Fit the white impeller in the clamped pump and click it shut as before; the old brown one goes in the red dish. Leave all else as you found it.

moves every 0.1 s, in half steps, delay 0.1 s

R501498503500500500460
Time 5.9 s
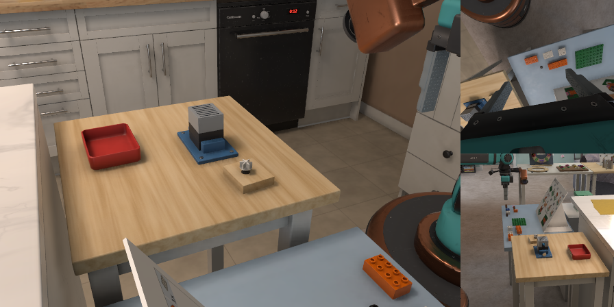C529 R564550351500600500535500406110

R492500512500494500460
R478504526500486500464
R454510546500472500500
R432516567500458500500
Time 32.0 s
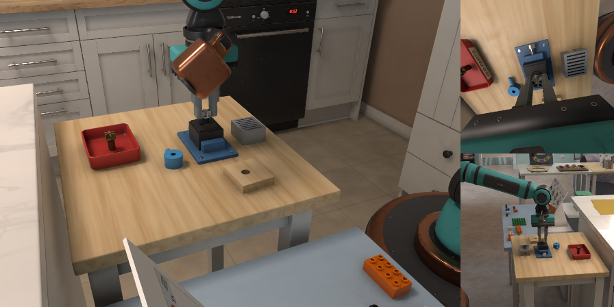C529 R488580425500600500592500540019

hold
R503502499
hold
R503500499
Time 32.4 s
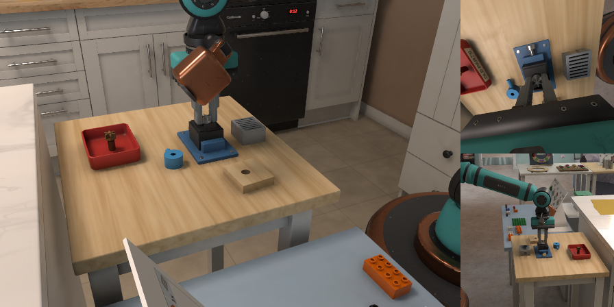C529 R487582425500600500592500540019

hold
hold
R502500501500500500517
hold
hold
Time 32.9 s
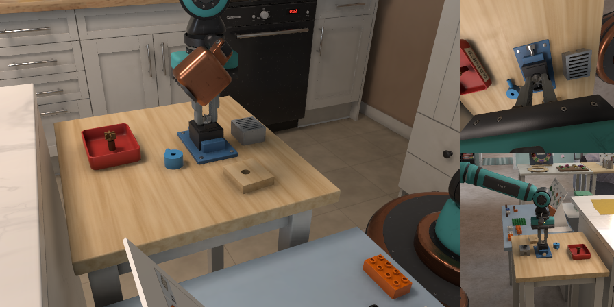C529 R487582425500600500592500540031

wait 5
R502496497
hold
hold
hold
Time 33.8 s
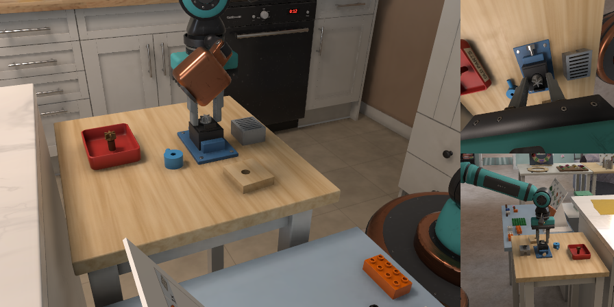C529 R487582425500600500592500540036

hold
R502480501
R499466497
R486458478
R468468454500500500514
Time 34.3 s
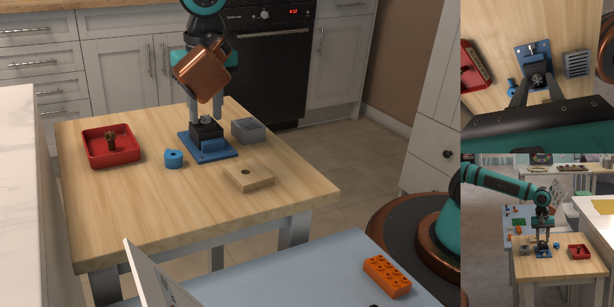C529 R487578424500600500592500540036

R451490430
R442510419
R445532421500502500500
R454546432
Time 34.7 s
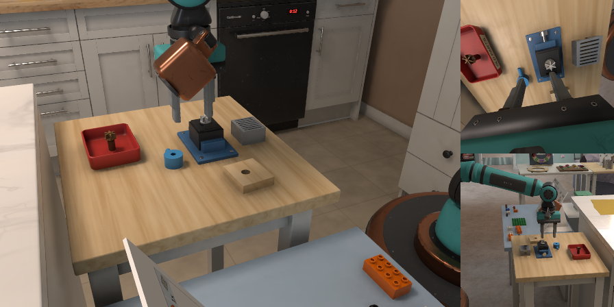C529 R479578414500600501592500540050

R468552454
R484550474
R493532488
R499516497
